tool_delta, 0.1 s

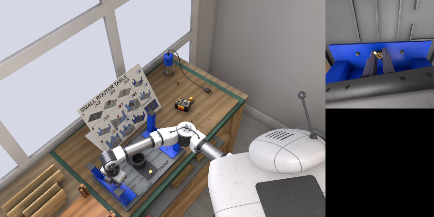R -270 1346 628, 0 100 0, 85 0 -52, 13. Base. Camera 1392, -3 78 62, 100 4 0

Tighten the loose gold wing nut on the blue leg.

R500500500500500501517 B500500500
